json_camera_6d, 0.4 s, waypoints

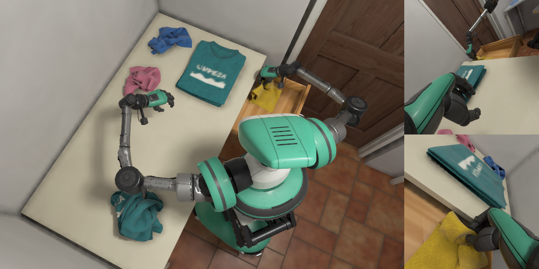R 332 -281 1597, -3 36 93, -90 -42 14, 0, tips 16 43 124, 22 56 125, 3 52 125, -12 47 122, -27 49 109. L -166 -127 1369, 21 24 95, -86 51 6, 30, tips 15 -24 124, 21 -70 125, 4 -69 125, -12 -70 122, -28 -72 109. Base. Camera 2187, 2 -35 -93
{"right": {"position": [0.332, -0.281, 1.597], "rotation": [-0.442, 0.832, -0.336, -0.897, -0.421, 0.136], "gripper": 0.000, "thumb": [0.016, 0.043, 0.124], "index": [0.022, 0.056, 0.125], "middle": [0.003, 0.052, 0.125], "ring": [-0.012, 0.047, 0.122], "little": [-0.027, 0.049, 0.109]}, "left": {"position": [-0.166, -0.127, 1.369], "rotation": [0.466, 0.829, -0.310, -0.861, 0.506, 0.058], "gripper": 0.030, "thumb": [0.015, -0.024, 0.124], "index": [0.021, -0.070, 0.125], "middle": [0.004, -0.069, 0.125], "ring": [-0.012, -0.070, 0.122], "little": [-0.028, -0.072, 0.109]}, "base": [0.000, 0.000, 0.000]}

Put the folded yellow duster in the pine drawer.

{"right": {"position": [0.377, -0.242, 1.630], "rotation": [-0.450, 0.830, -0.330, -0.886, -0.371, 0.277], "gripper": 0.000, "thumb": [0.020, 0.077, 0.104], "index": [0.020, 0.036, 0.116], "middle": [0.005, 0.041, 0.120], "ring": [-0.012, 0.047, 0.122], "little": [-0.028, 0.050, 0.109]}, "left": {"position": [-0.166, -0.127, 1.369], "rotation": [0.466, 0.829, -0.309, -0.861, 0.506, 0.058], "gripper": 0.031, "thumb": [0.015, -0.024, 0.124], "index": [0.021, -0.070, 0.125], "middle": [0.004, -0.070, 0.125], "ring": [-0.013, -0.071, 0.123], "little": [-0.028, -0.072, 0.109]}, "base": [0.000, 0.000, 0.000]}
